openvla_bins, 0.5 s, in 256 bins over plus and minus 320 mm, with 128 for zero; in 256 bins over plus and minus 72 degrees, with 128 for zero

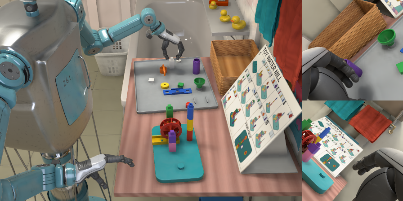R -107 229 1103, 67 47 58, 69 -69 -24, 96, tips 15 -12 123, 21 106 124, 4 106 125. L 100 -206 1663, 4 81 58, -100 5 0, 33, tips 15 -23 124, 21 -71 126, 4 -71 125. Base. Camera 930, -4 -81 -59

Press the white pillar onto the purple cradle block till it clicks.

128 128 128 128 128 128 255 128 128 128 128 128 128 128 128 128 129 117 155 128 129 129 88 128 128 128 128 128 128 128 128 128 128 128 128
